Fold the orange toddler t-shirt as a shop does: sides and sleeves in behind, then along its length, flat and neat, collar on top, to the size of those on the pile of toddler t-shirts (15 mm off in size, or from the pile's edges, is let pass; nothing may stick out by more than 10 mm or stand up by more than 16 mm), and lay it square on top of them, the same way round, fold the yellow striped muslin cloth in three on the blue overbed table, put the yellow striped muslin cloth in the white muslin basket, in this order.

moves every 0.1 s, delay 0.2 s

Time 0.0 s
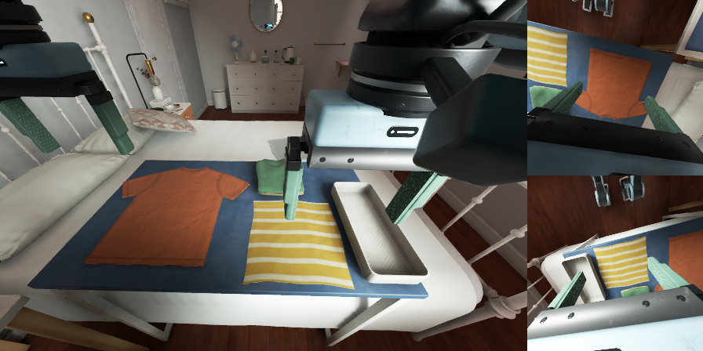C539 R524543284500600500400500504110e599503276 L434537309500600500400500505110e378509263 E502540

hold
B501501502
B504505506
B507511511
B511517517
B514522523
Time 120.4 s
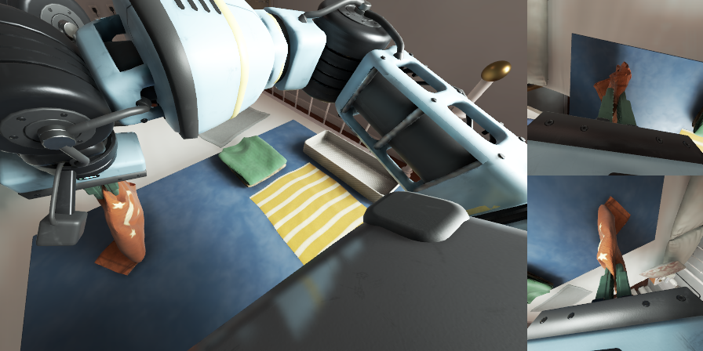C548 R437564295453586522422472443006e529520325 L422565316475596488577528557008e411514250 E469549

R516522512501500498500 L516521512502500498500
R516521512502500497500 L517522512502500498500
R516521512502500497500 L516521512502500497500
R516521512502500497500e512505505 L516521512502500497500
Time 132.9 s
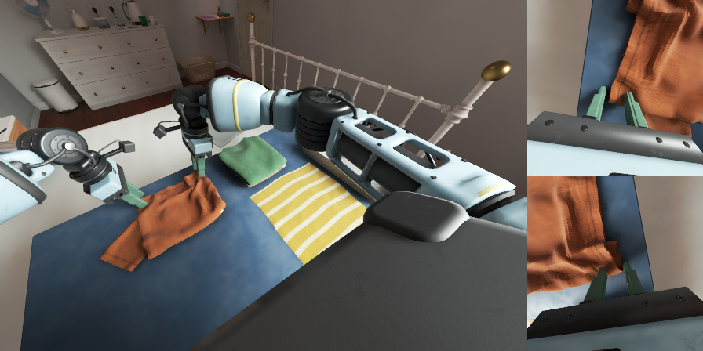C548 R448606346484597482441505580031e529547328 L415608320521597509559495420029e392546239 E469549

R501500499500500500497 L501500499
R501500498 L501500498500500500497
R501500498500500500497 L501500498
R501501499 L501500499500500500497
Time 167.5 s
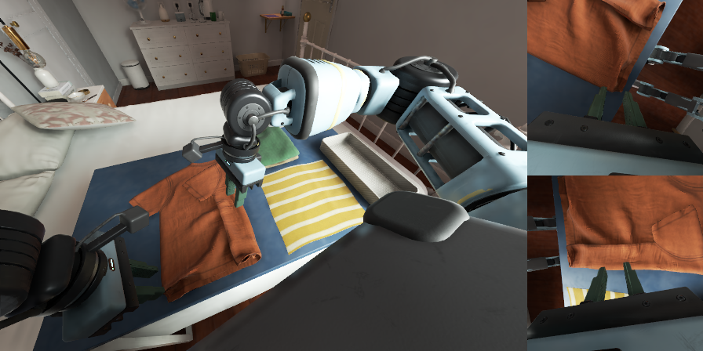C548 R483589309482597487440500580030e566536337 L453592266518597513559500419030e379536215 E469549

B509476542
B507481534
R499500500 B505486525
B502492514
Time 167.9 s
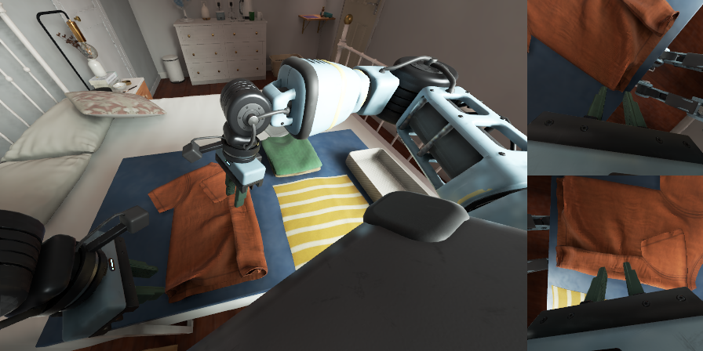C548 R483589309482597487440500580030e567536336 L453593266518597513559500419030e379536216 E469549

hold
hold
hold
hold
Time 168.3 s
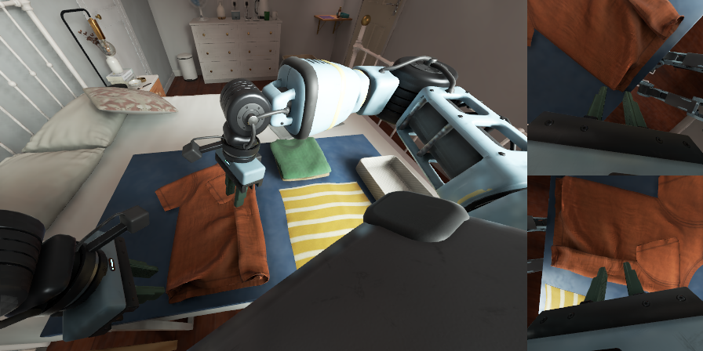C548 R483589309482597487440500580030e568536335 L453593266518597513559500419030e379536217 E469549

hold
hold
hold
R498500502500498500530 L498499500500504501530
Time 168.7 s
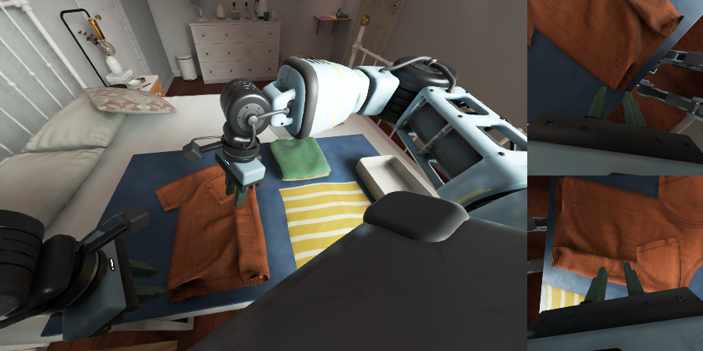C548 R483589309482597487440500580030e568536335 L454593266518597513559500419030e379536217 E469549

R497500504501497499500 L497498500501508502500
R496500504501496499500 L497497500501510502500
R496500504501496499500 L496496499501511502500
R496500505501496499500 L496496500501511503500
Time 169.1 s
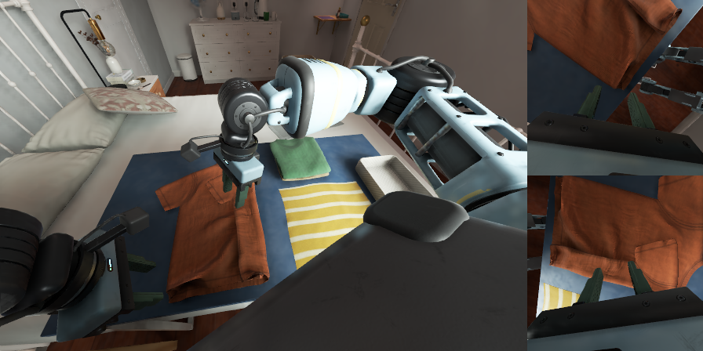C548 R482589310483598487437499578059e567536335 L453592266517598512551502414060e379536217 E469549

R495499505501495499500 L497497500501512503500
R495499505501495499500 L497497500501513503500
R495500505501495499500 L497497500501513503500
R495500506501495499500 L497497500501513504500
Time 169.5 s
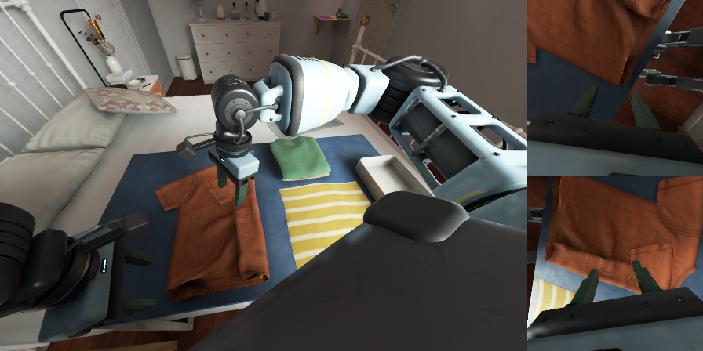C548 R480589312485598487432499573060e564536335 L451590266515598511534505406060e379535217 E469549

R495500506501495499500 L497497501501514504500
R494500506502495499500 L498497501502515503500e501495501
R494500505502494499500 L498497501502515503500
R494499505501494499500 L498497501501515504500
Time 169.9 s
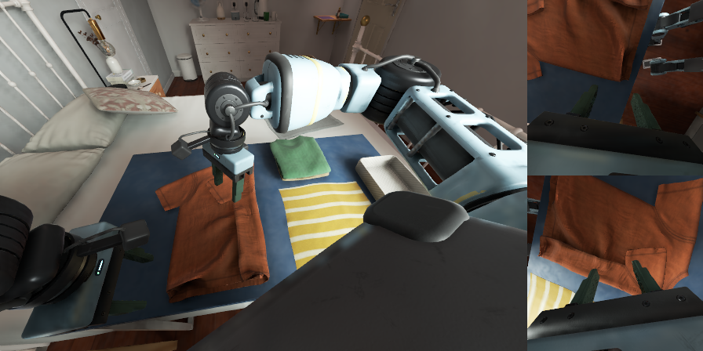C548 R478588315488599488426499568060e560536335 L450588266512599510513509401060e379533217 E469549

R494498506501494499500 L498497501501516504500
R494500506502494498500e491496499 L499499501501516504500
R494501506502494498500e492496499 L499499502502516504500
R494501506502494499500e492497499 L499499502502517504500
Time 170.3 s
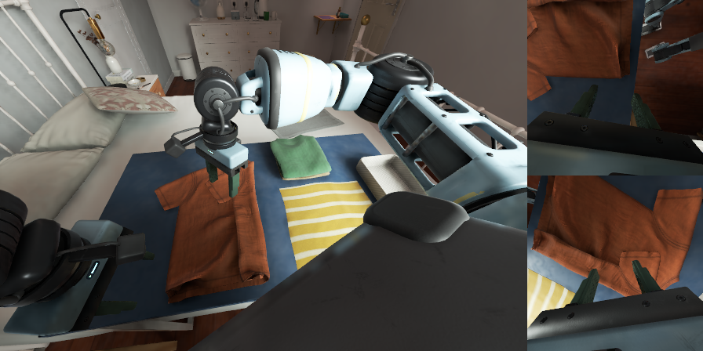C548 R475588317491599489420499561060e556535335 L449587267508599510489511401060e380532219 E469549

R494501505501494499500 L499500502501517504500
R493499505501493499500 L499499502502516504500
R493499505502493499500 L500499503502515504500
R494500505502493498500 L502500503502513504500
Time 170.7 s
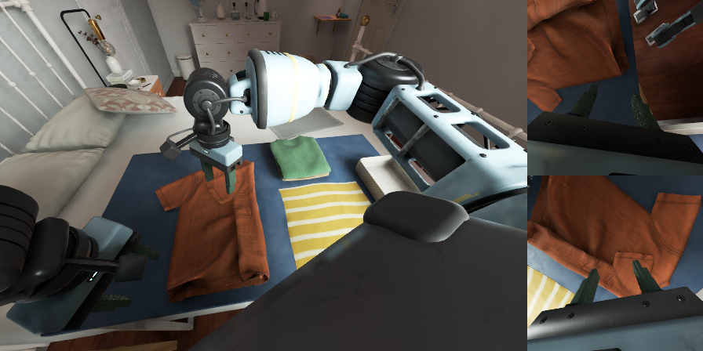C548 R472589320494599490415500552060e552535334 L449588268505599511464512408060e381532220 E469549

R494500505502493499500 L503501504502512504500
R494501504502492499500 L503501505502512504500
R494501504501491500500 L504501506502512503500
R493502505501491500500 L506502506503512503500
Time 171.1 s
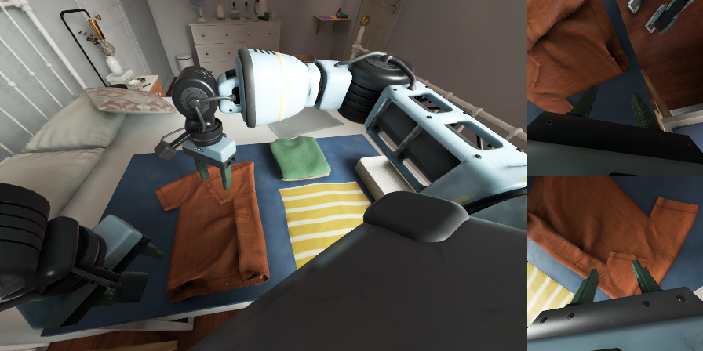C548 R470589322497600493409500542060e548535334 L450588270501599514446512417060e382531223 E469549

R493503505502491500500 L507502507503512503500e506496509
R493503504502491499500 L507502508502512504500
R493503504501491499500 L507502508502512504500
R493504504501492500500 L508503508502512503500
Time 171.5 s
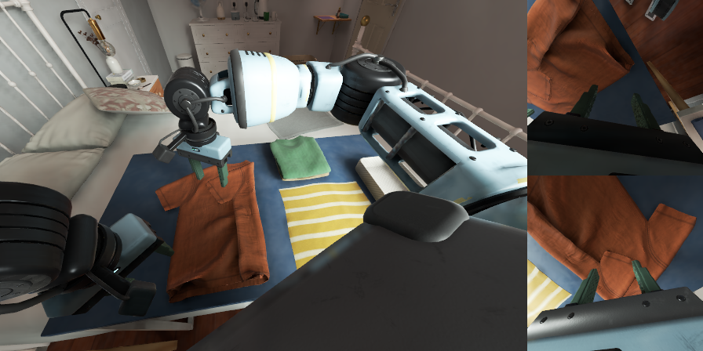C548 R467590324498600495404500529060e545535333 L452589273499598517431512429060e385530227 E469549

R494505503502492500500 L508503508503511503500
R494506503502492500500 L508503508503511503500
R494506503501492500500 L508503509502511503500
R495506503501492500500 L508503509502511503500
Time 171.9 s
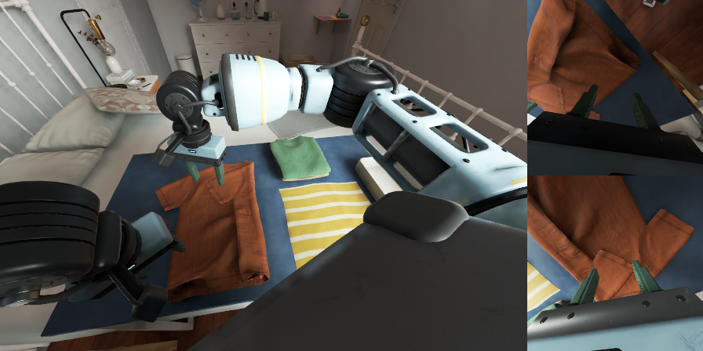C548 R464592325499600497401500517060e541536332 L456590276498598521419511442060e387531232 E469549

R495505502502491500500 L507503508502511503500
R495505502502492500500 L507504507502511503500
R496506502501493500500 L506504508502511503500
R497506501501493500500 L505504508502510503500
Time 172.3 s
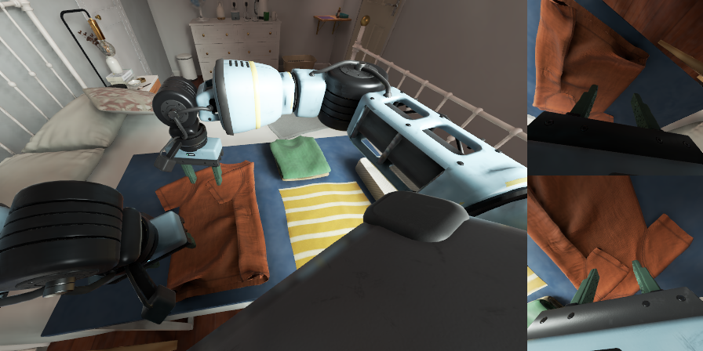C548 R462594327500600499400500504060e539537332 L459591280497597525410508457060e390531236 E469549

R497506500501493500500 L505504507502509503500
R497506500501495500500 L504504506501507502500
R498507500500497500500 L504505507500506502500
R498508501500497500500 L504506507500506502500
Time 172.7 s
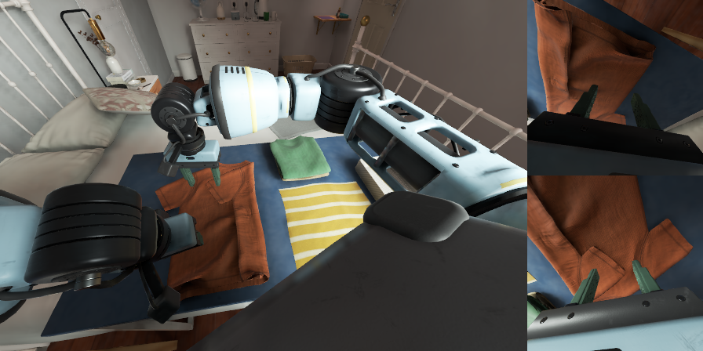C548 R460597327500600500400500495060e537539331 L461593283496596528405505470060e392532238 E469549

R499509501 L503507506500506502500
R499509500500498500500 L503507506500505501500
R499509500500498500500 L503507506500505501500
R499509500500498500500 L502507506500505501500
